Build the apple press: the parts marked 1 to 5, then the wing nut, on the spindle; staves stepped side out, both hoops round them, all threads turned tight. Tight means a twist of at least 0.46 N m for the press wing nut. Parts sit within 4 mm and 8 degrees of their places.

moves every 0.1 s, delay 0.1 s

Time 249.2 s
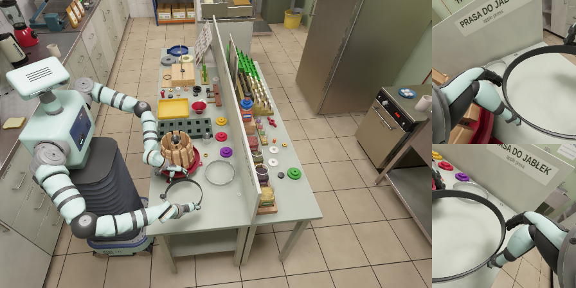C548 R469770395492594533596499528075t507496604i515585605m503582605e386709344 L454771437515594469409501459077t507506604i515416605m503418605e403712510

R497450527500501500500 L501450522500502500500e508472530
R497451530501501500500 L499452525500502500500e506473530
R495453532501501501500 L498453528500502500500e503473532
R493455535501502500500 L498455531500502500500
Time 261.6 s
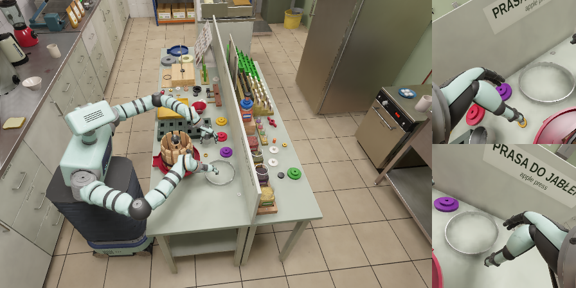C548 R495775446503594534600499492076t513495604i517584605m503584605e424736373 L495774498501594466400500496075t513505605i518417605m503417605e412742557

R524529495500505500500 L534529483500505498500
R520528496500504500500 L530530484500504498500
R516525496500504499500 L525529487500503499500
R510520498500503499500 L516523491500502499500
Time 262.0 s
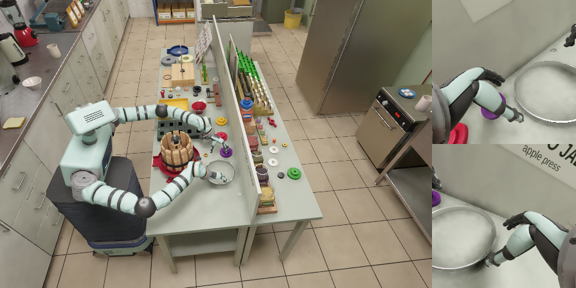C548 R505788444505594534599500485076t513495604i517584605m503584605e426744379 L509788492499594466400500503075t513505605i518417605m503417605e419750541

R504514500500502499500 L507516495
R501506500 L501507498
R499501500
L498499500
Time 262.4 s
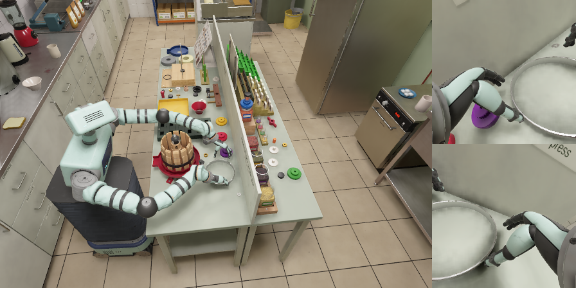C548 R506793444506594533599499483076t513495604i517584605m503584605e426746380 L511793491500594466400501504075t513505605i518417605m503417605e419752537

hold
hold
L498498499500501500500
hold
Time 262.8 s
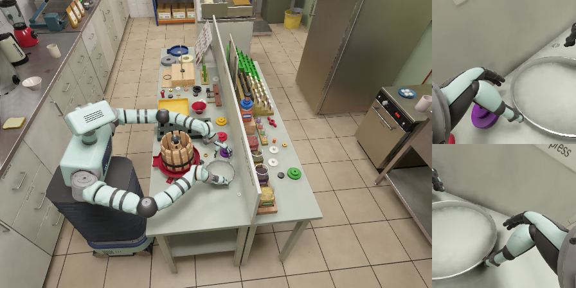C548 R506793444507594533599499483076t513495604i517584605m503584605e426746380 L511793490500594466400501504075t513505605i518417605m503417605e419752537

hold
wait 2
L497498501
hold
hold
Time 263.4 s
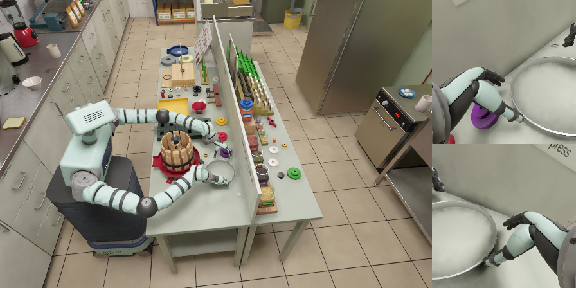C548 R506793444507594533599499483076t513495604i517584605m503584605e426746380 L511793491499594466400501504075t513505605i518417605m503417605e419752537

hold
R497505501 L496505501500499500500
R496512502 L495512501
R497515501 L497515501
